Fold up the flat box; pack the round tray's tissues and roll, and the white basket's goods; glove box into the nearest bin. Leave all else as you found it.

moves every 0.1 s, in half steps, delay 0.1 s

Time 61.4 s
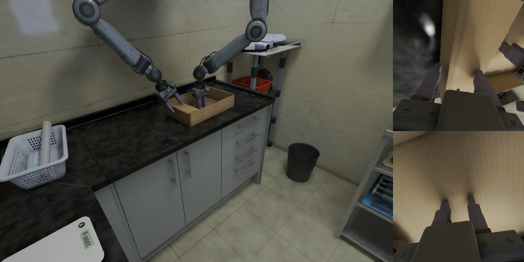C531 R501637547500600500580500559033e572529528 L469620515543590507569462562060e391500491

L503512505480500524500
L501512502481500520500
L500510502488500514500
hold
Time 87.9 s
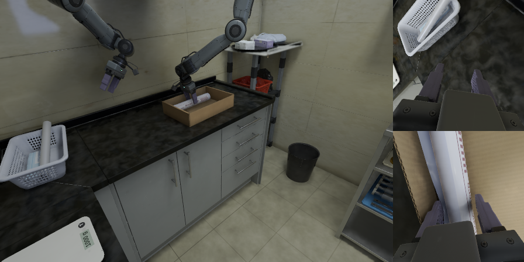C531 R488628557518597516566500425059e548528523 L390581485450578462514551585053e397486449

R512400526503492503500
R522406544507484504535
R534424564509478504500
R540440580509476506500
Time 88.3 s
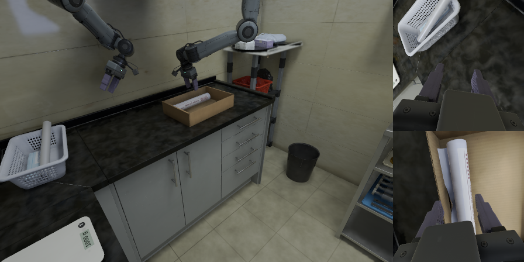C531 R490607562515597520571504430059e563529532 L390581485450578462514551585053e397486449

R545448587509476504500
R546450591509476504500
R544450591509478504500
R544450589510478502500
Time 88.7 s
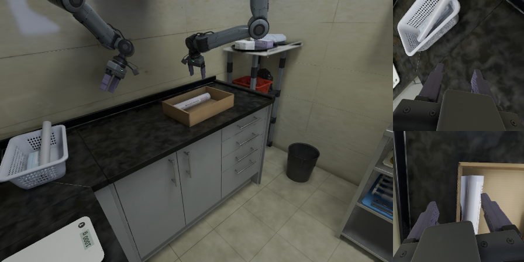C531 R499594580506596528582511445086e578526537 L390581486450578462514551585053e397486449

R546452589510476502500
R547452587508476502500
R548450584508478500500
R548450584508478500500
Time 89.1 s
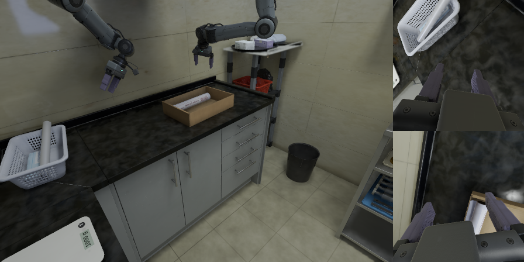C531 R510583600499594535591516461094e585526531 L390581485450578462514551585053e397486449

R554450583506476499500
R557450580505476497500
R561450579505478495500
R564448577503478495500
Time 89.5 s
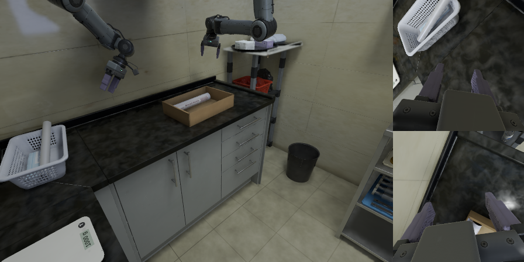C531 R520573616493592538596517477094e578528523 L390581485450578462514551585053e397486449

R569448570501478494500
R572450567501478494500
R578454562499478494500
R580456560499478494500
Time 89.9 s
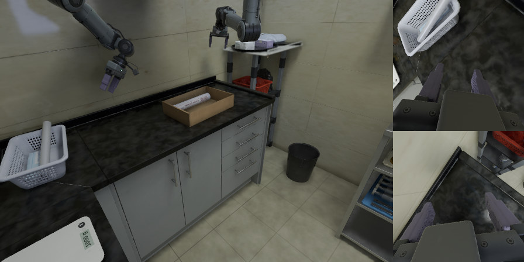C531 R534562632489592538599513495094e560529526 L390581485450578462514551585053e397486449

R584462559498478491500
R587466556496478491500
R592472555494478490500
R592480553494476490500
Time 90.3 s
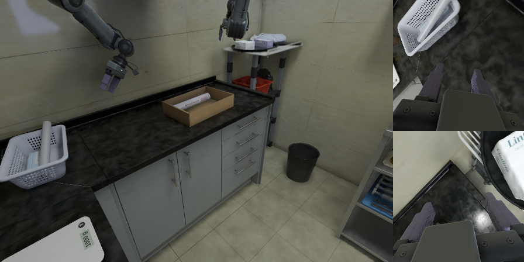C531 R554552647487593534599508515094e550525543 L390581485450578462514551585053e397486449

R597486550494476490500
R595492548494478490500
R590504544492480490500
R579516538492480492500
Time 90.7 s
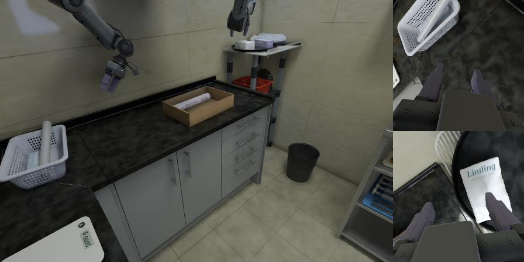C531 R575549658488595528595503532094e556519561 L390581485450578462514551585053e397486449

R550530522495486495500
R520538509499492498500
R504530499
R500510500
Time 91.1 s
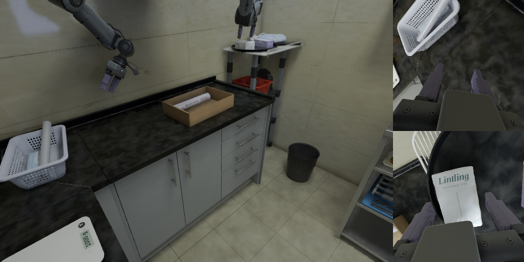C531 R587555663489597522590501543094e566515568 L390581485450578462514551585053e397486449

hold
hold
hold
hold
R496516499500498500500
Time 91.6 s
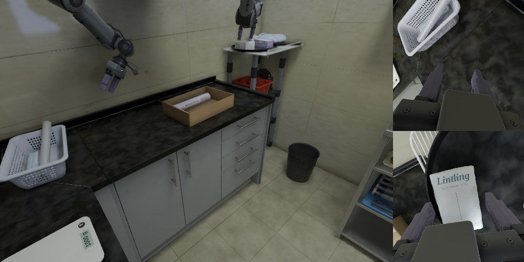C531 R587556663489597522590500543094e566515568 L390581485450578462514551585053e397486449

R494534501
R496546501500498500500
R498548501500498500500
R500544500500498500500
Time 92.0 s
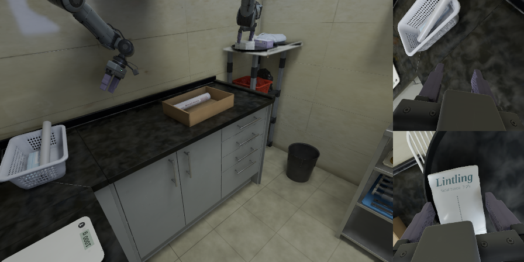C531 R586563664489597522590500544094e568515567 L390581485450578462514551585053e397486449

R500536500
R500520500
hold
hold
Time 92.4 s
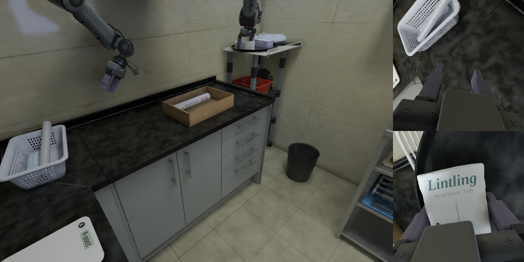C531 R586570664489597521589501545094e570516566 L390581485450578462514551585053e397486449

R500498500500500500477
hold
R500500500
hold
hold
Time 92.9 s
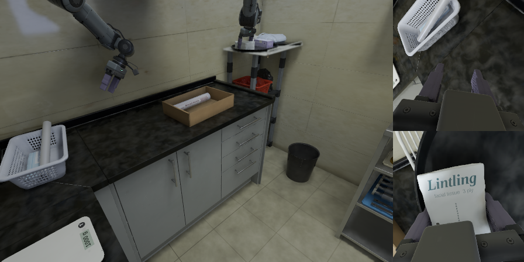C531 R586570664489597522589500545085e570516566 L390581485450578462514551585053e397486449

hold
hold
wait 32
R500488500 L494504501505506497500
R500476500 L485504494506512493500
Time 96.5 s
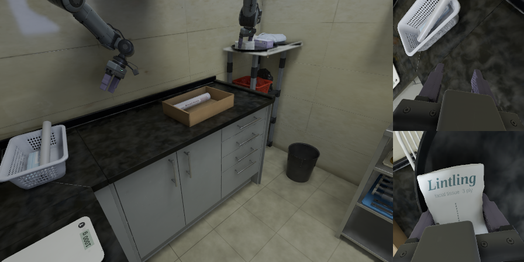C531 R586570664489597522589500545074e570516566 L390581485450578462514551585053e397486449

R496472501 L479502493504514493500
R500472500 L483504486504512493500
R502464499 L480504481504514493500
R497454497 L474502481504514491500
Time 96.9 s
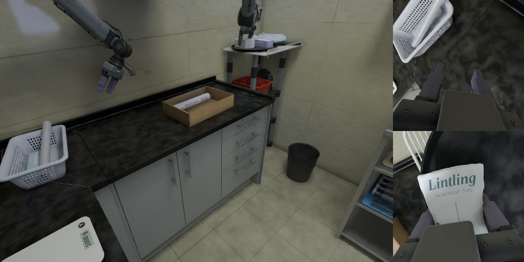C531 R586566663489597522589500545074e569516566 L387582484450581469523547585053e369472472

R495450497 L474502481506514491500
R494452492500502500500 L474502481506516491500
R479458476500510500500 L469502482506518491500
R464466462500518500500 L467502484509520490500
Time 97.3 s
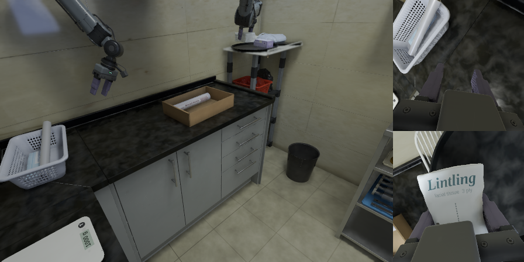C531 R585554662489597522590500544074e564515567 L381582479452585478536542583053e359459491

R452478451500524500500 L464504479511524488500
R444492441500528500500 L460506476511526488500
R436508431500532502500 L459506474511528488500
R435520429501534502500e481530415 L457504473512530486500
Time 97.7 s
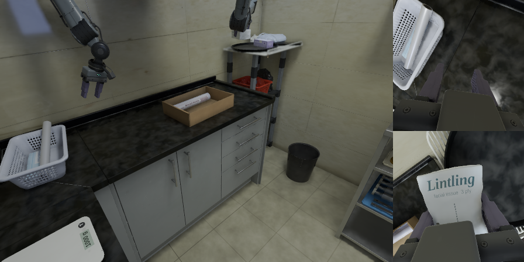C531 R577549654492597524595500531074e556521557 L374583475456589490551534579053e358456493

R438530432501534502500 L459504474512530486500e502500500
R442540435500532502500 L459504472512530486500
R446550435498532500500 L459506474512530486500
R449556438500534500500 L460506468509526488500
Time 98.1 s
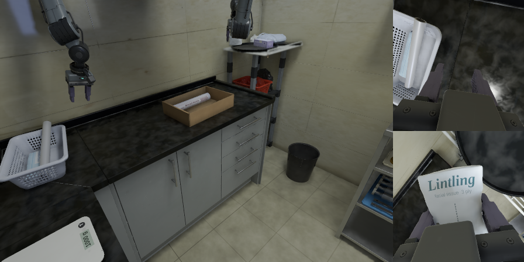C531 R562554638498597526600501505074e556527537 L365584469465593507571522567053e358455492

R452562441500534502500 L471504476509520490500
R456568444498532501500 L488502491
R459570447498532500500 L496500499
R463570448500532500500 L500502500500500500500
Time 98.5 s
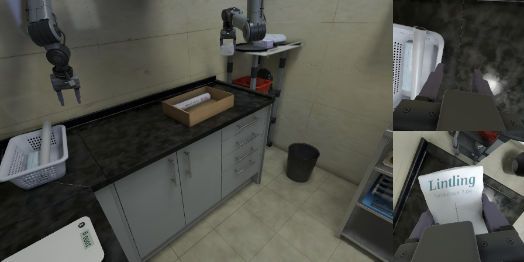C531 R550569623505597524597501477074e571529524 L357585464476595519583511554053e359457489

R468566453500528502500
R472556460498522501500
R480538473498516500500
R491516487
